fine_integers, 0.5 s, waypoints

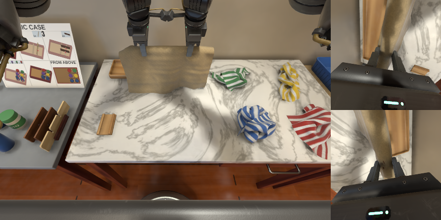R 684 -95 1035, 25 0 -97, 97 -1 25, 34. L 687 87 1035, 25 0 -97, -97 1 -25, 35. Base. Head 0 54. Camera 124 0 1393, 58 0 -81, 0 -100 0
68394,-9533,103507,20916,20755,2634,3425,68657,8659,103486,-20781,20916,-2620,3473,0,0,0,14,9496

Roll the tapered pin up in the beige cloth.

68259,-9500,101379,20350,20101,3761,2851,68514,8601,101423,-20200,20280,-3734,2900,-10,0,0,36,9496
